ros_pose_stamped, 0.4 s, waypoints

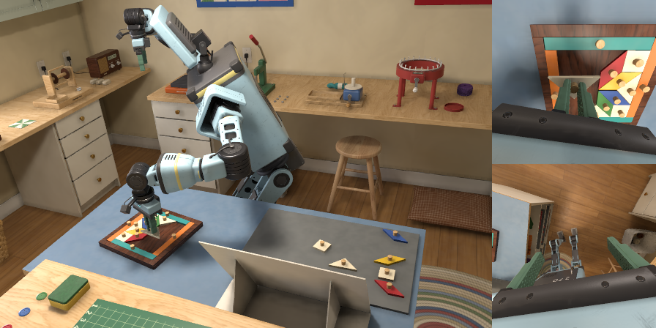R 390 -185 447, 0 0 -100, 0 -100 0, 110. L 365 564 82, -1 -1 -100, 61 -79 0, 13. Base. Camera 110 1813 971, -6 -87 -48, -99 11 -8
right_pose: {position: {x: 0.3904, y: -0.1850, z: 0.4473}, orientation: {x: 1.000, y: 0.000, z: 0.000, w: 0.000}}
right_gripper: {position: 0.1100}
left_pose: {position: {x: 0.3646, y: 0.5635, z: 0.0823}, orientation: {x: 0.947, y: 0.322, z: -0.005, w: 0.001}}
left_gripper: {position: 0.0134}
base: {forward: 0.0000, left: 0.0000, turn_left: 0.000}

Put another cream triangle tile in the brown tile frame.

right_pose: {position: {x: 0.3902, y: -0.1850, z: 0.4475}, orientation: {x: 1.000, y: 0.000, z: 0.000, w: 0.000}}
left_pose: {position: {x: 0.4260, y: 0.5563, z: 0.0605}, orientation: {x: 0.949, y: 0.316, z: -0.004, w: 0.001}}
left_gripper: {position: 0.0002}
